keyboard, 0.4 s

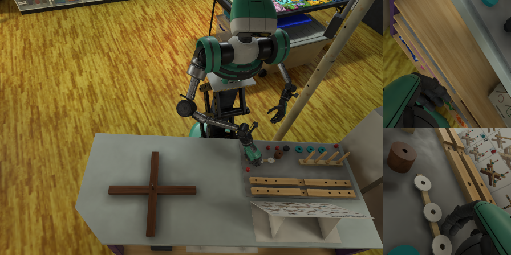R 432 1213 685, 0 100 0, 72 0 -70, 48, tips 15 15 124, 23 79 125, 6 79 125, -10 40 66, -21 39 60. L 611 1216 1006, -83 41 -38, -55 -71 44, 56, tips 15 -11 124, 21 -82 125, 4 -83 125, -12 -82 121, -28 -85 109. Base. Camera 2077, 6 80 59, 100 -8 0

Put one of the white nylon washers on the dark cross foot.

R> a1 w1 x11 thumb 0 6 0 index 0 -7 0 middle 0 -7 0 L> x1
